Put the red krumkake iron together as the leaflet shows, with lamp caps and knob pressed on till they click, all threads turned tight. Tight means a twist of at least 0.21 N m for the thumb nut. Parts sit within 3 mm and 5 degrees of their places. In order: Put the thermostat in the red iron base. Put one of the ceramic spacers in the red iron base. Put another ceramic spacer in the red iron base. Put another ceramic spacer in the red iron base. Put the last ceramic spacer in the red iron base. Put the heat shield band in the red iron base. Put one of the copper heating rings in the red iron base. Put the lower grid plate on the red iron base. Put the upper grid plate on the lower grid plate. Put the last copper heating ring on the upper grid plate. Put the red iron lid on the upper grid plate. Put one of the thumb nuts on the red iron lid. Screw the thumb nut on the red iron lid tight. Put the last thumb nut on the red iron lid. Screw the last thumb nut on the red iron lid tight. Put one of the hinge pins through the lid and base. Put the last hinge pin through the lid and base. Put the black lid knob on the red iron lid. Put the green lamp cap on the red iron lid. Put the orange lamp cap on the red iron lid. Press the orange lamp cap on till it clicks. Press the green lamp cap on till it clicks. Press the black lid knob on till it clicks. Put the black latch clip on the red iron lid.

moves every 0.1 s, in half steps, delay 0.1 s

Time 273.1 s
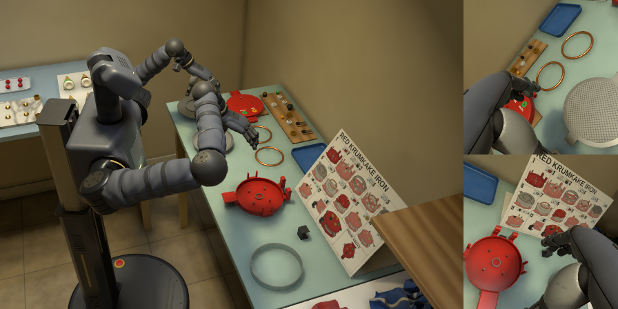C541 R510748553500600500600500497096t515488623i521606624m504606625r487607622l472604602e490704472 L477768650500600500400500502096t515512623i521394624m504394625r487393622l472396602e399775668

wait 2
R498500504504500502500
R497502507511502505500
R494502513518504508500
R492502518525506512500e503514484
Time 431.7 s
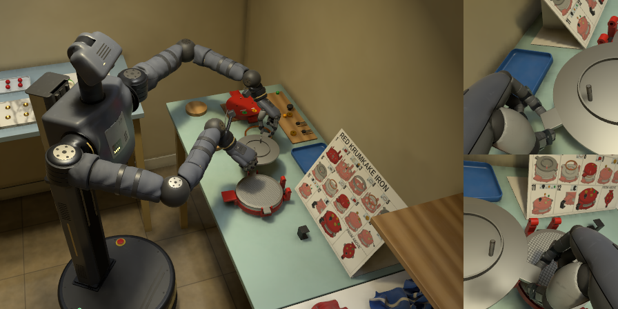C541 R522796575510597524592500460009t515530624i515564625m506545563r490543556l478542551e463753498 L543795625489597476408500540010t515471624i515437625m507455563r490458556l478458551e458741688

hold
hold
hold
R503500490500496500500 L495498493500496500500
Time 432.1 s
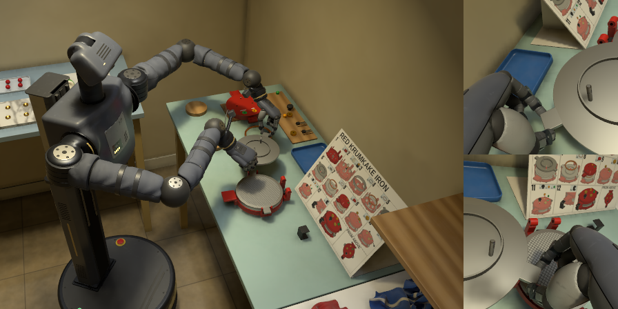C541 R522796575510597524592500460009t515530624i515564625m506545563r490543556l478542551e463753498 L544795625489597476408500540010t515471624i515437625m507455563r490458556l478458551e459741688

R507502477500492500500 L491500483500492500500
R511502464500488500500t507539481 L488502473500488500500
R514504458500484500500 L485504468500484500500
R516504455500482500500 L483504466500482500500
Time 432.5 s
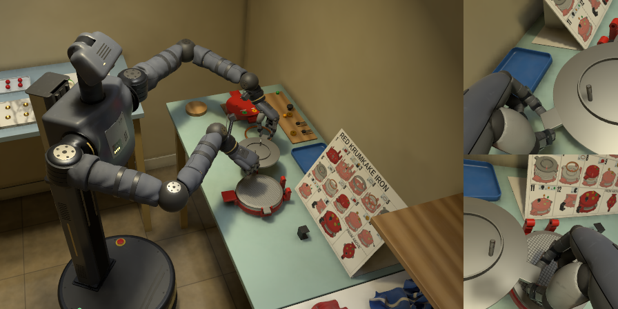C541 R525797569508597524595500468009t515530624i516564625m506545563r490543556l478542551e462754491 L542796620491597475405499531010t515471624i515437625m507455563r490458556l478458551e459741688

R516504455502482500500 L483506466500482498500
R516504457502482500500 L483506464500482498500
R516506455500482500500 L480504462500482500500
R518506457500484500500e487498464 L482504462500482500500
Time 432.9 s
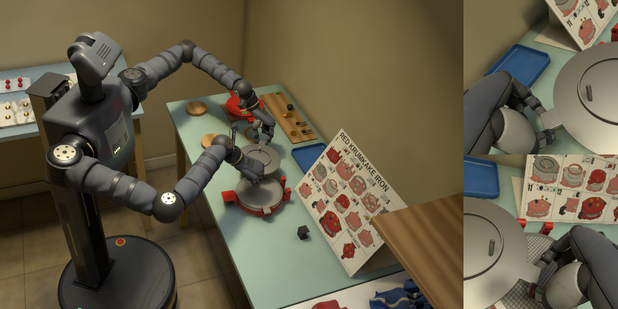C541 R528798560505597526598500480009t516530624i516564625m506545563r490543556l478542551e460755484 L539798614495597475402500520010t515471624i515437625m507455563r490458556l478458551e459742687

R518506457500484500500e487496466 L482504462500482500500
R518504459500482500500e487494467 L482506462500482500500
R516504459500482500500 L482506462500482500500
R516504459500484500500 L482504460500482500500
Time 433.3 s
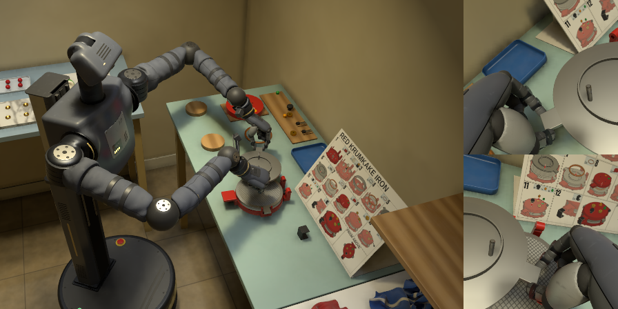C541 R532800551502597526600500493009t516530624i516564625m506545563r490543556l478542551e457754477 L535800606498597474400500507010t515471624i515437625m507455563r490458556l478458551e463743685

R516504459502484500500 L482504460500482500500
R517506461502482500500 L482506460500482500500
R519506461500482500500 L482506460500484500500
R519504463500484498500 L482504458500484500500e534504469
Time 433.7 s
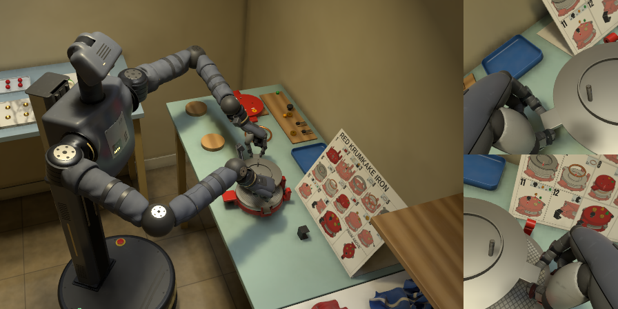C541 R535802543498596526600500506009t516530624i516564625m506545563r490543556l478542551e454755472 L532801597502597474400500493010t515471624i515437625m507455563r490458556l478458551e468744681

R517504463500484498500 L482506458500482500500e536504467
R515504463500484500500 L484504460500482500500e535504465
R514504468500484500500 L484506462500484500500
R511508476500488500500 L488508471500490500500
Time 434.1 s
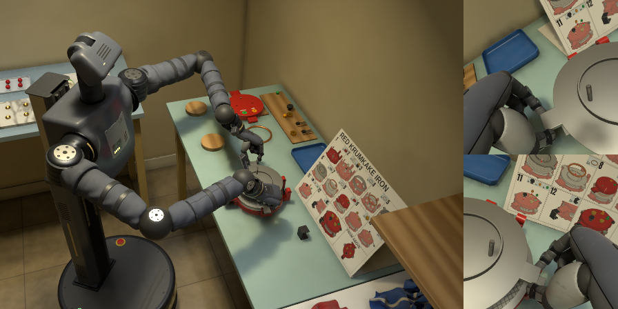C541 R539803535495596526598500518009t515530624i516564625m506545563r490543556l478542551e453756469 L528803588505597474402500481010t515471624i515437625m507455563r490458556l478458551e476746674

R506512487500494500500 L491510483500494500500
R501506496500498500500 L495506495
hold
L498498500500500500500
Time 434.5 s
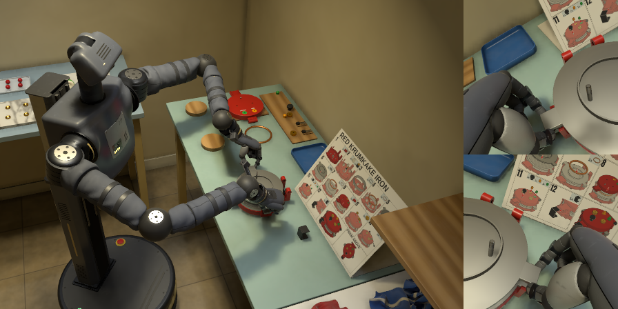C541 R540805532494596526597500523009t515530624i516564625m506545563r490543556l478542551e453757469 L527805585506597475403500477010t515471624i515437625m507455563r490458556l478458551e479747669

hold
L500498498
R499502496500502500500 L504500497500502500500
R497504494500504502500 L505502495500504502500
R497506494500504502500 L505504495500504502500
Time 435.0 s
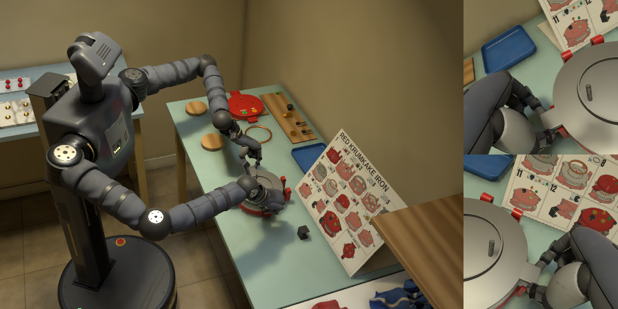C541 R540805532494596526598500522009t515530624i516564625m506545563r490543556l478542551e452757469 L528805585505597475403499477010t515471624i515437625m507455563r490458556l478458551e480748669

R497504496 L504504497
R498506500 L500506500
R498506500 L498506500
R498508500 L498508500
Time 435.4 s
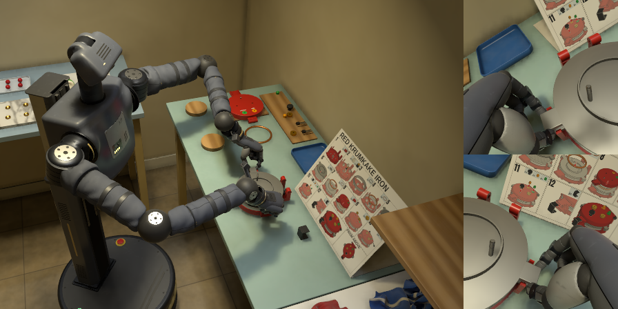C541 R540807531494596526598501521009t515530624i516564625m506545563r490543556l478542551e452758469 L528806584504597475402499479010t515471624i515437625m507455563r490458556l478458551e480748669

R498508500 L498508500
hold
hold
hold
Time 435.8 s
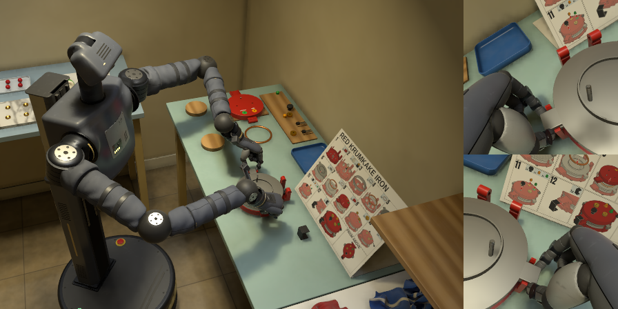C541 R540808531494596526598500521009t515530624i516564625m506545563r490543556l478542551e452759469 L528808584504597475402499479010t515471624i515437625m507455563r490458556l478458551e480749669

hold
R500500500t503521493i503478492 L500500500t502478493i504521493
Rt500501500i500500501 Lt500499500i500501500
R498500500t500499500i500502500 Lt500501500i500499500
Rt501498500i501503500 Lt500502500i499498500
Rt501497499i501503499 Lt500503499i500497499
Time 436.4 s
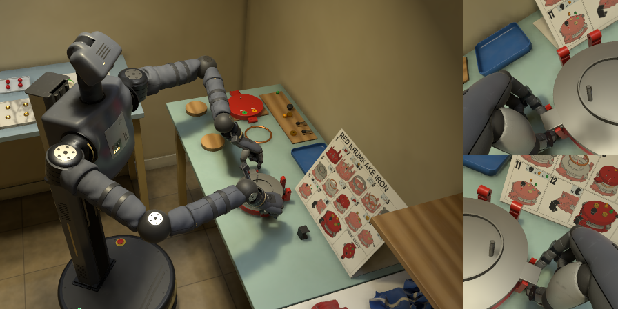C541 R540808531494596526598500521013t515528624i515567626m506545563r490543556l478542551e452759469 L528808584504597475402499478013t515473625i515435626m507455563r490458556l478458551e480749669

Rt500492500i500507500m500499503r500499502l500499502 Lt500508499i500493499m500501503r500501502l500501501
Rt500492500i500507500m500499507r500496503l500499504 Lt500508500i500492500m500501506r500503503l501503503
Rt499495500i499504500m500499509r500499505l500499503 Lt500505500i500495500r500501506l501502505
Rt500498500r500499503l501499505 Lt500501500m499500506r500501504
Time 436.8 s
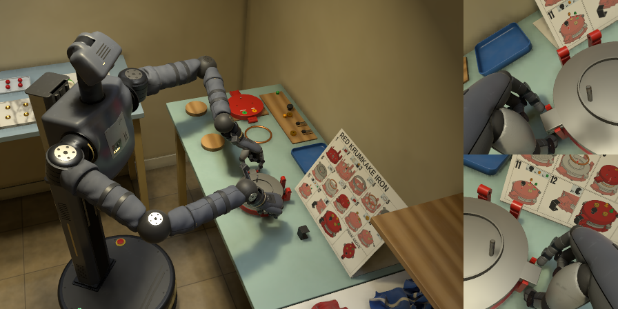C541 R540808531494596526598500521023t515520624i515574626m506543569r490540559l478540554e452759469 L528808584504597475402499479024t515481624i515427625m507456568r490460559l479461554e480749669

Rm500500505r500501505 Lt500499500m499500505r500500503
R500492500l501499504 L498494500m500501505r500500502l500499503
R500480500l500500502 L498482500r500500502
R500474500t500501500r500500502l500500501 L500474500r500500502l500500503
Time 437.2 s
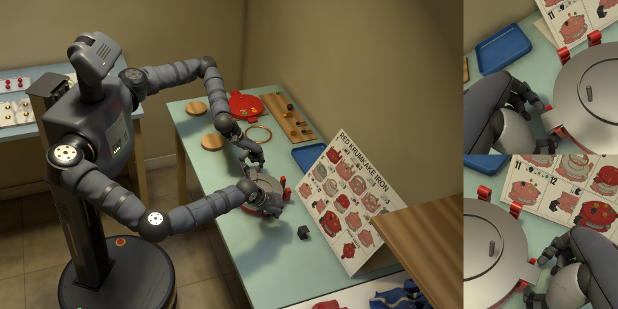C541 R540807531494596526598500521024t515520624i515574626m506543573r490541564l479539559e452759469 L528807584504597475402499478023t515480624i516427625m506456573r490460563l479460557e480749669

R500476500l500500501 L500474500m500500501r500500502
R500482498m500500501 L500482500r500500502
Rr500499501 L500490500
R498498500
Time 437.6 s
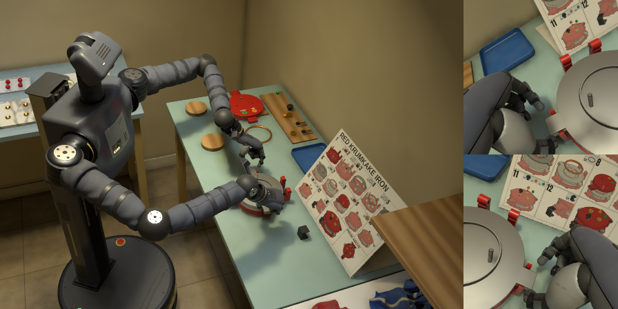C541 R540803531494596526598500521023t515520624i515574626m506543574r490541565l479539560e452756469 L528803584504597475402499478023t515480624i516427625m506457574r490460565l478461559e480747669

hold
R500500500
Lt500501501i499498501
Lt500507502i499490502
Lt500519501i499479501
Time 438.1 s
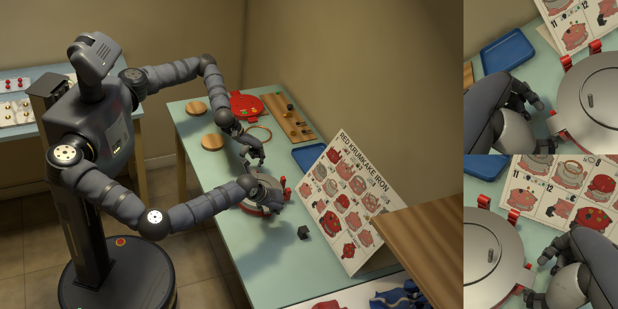C541 R540803531494596526598500521023t515520624i515574626m506543574r490540566l479539560e452756469 L528803584504597475402499478027t515482625i515424626m506457574r490460566l478461559e480747669

Lt500527499i500473498
Lt500525497i501478497
hold
hold
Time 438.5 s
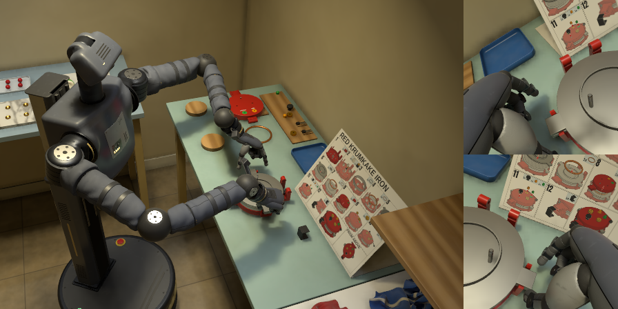C541 R540803531494596526598500521023t515520624i515574626m506543574r490540566l479539560e452756469 L528803584504597475402499478067t515508624i515396624m506457574r490460566l478461559e480747669

hold
hold
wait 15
R486494484498502500500 L499504518502500500500t500494502i500502501
R469490466496504501500e476484457 L497506539504500499500t500484502i500510502
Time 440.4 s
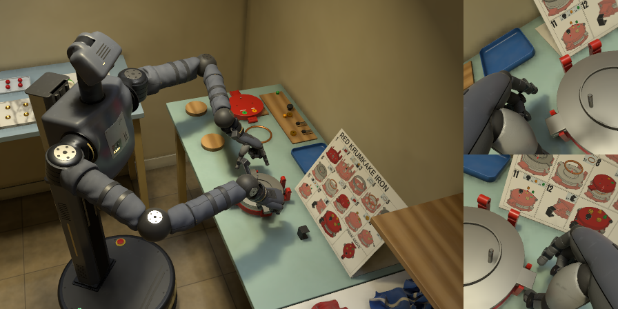C541 R539803530494596526598501520023t515520624i515574626m506543574r490540566l479539560e451756467 L528803586504597475402499478070t515511623i515395624m506457574r490460566l478461559e479747670

R452484444494506499500 L495508561506502501500t500484499i499511501
R440478432494506499500 L493510576508502503500i499513499e456484547
R433476425494508501500 L492512588510500503500t500493493i500511492
R430476421494508501500 L493514594510498501500t501490487i501513485
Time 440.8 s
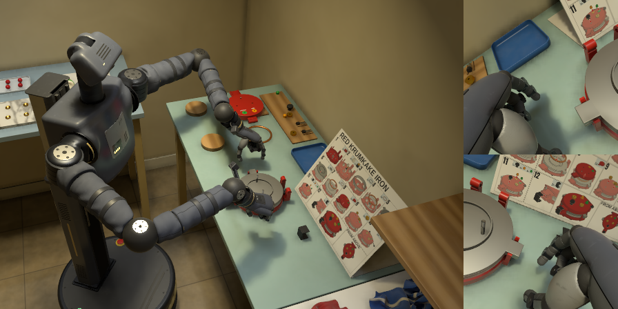C541 R529799519496597522599500516023t515520624i515574626m506543574r490540566l479539560e444753457 L527805599503598480402499479047t515495623i515409625m506457574r490460566l478461559e473745677

R430476421494508501500 L494516596510500503500t501490485i501511484
R430476421494508501500 L493516594510500503500t501489488i501510489
R430476421494508501500e423476444 L493514594512500502500t501488494i501510496
R430476419492508501500 L493514594512500500500i502511499
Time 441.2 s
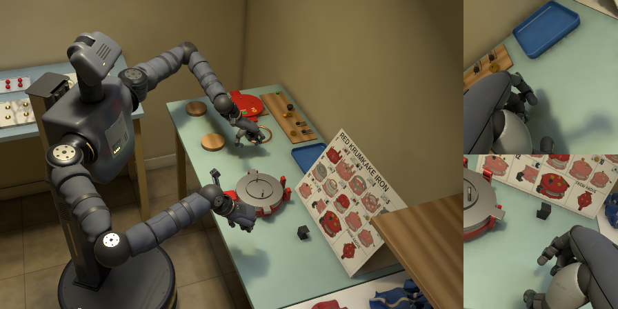C541 R512794499498598517600501509023t515520624i515574626m506543574r490540566l479539560e425749439 L526809622502599489402499479024t516480607i516426607m506457574r490460566l478461559e457743689

R430476421492508501500 L495514594510500501500t501490499i501510500
R430476421494508501500 L495516594510500503500t501494500i501505500
R432476421494508501500 L494514588510500503500t500495500i500503500
R432476421492508501500 L495510576508500501500t499505500i500503499
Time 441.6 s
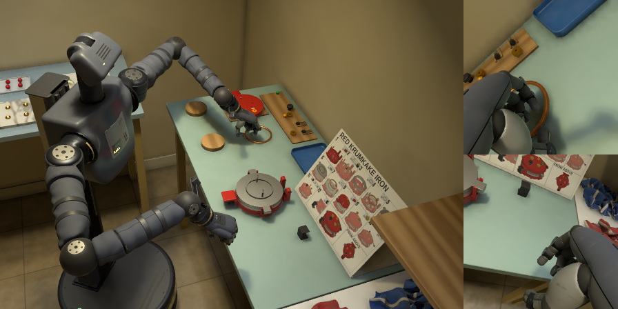C541 R499789484499599513600501503023t515520624i515574626m506543574r490540566l479539560e411746432 L525812640501600496402500479010t517471606i518435608m506457574r490460566l478461559e447742694

R430476421492508501500 L496508557506500501500t500497497i502511496m500500497r500499498l501500498
R430476421494508499500 L497506539t500499500i500501500m499500500r500500501l501500500
R432478421494508501500 L501502518502500500500m500500501r500500501
R432478421494508501500
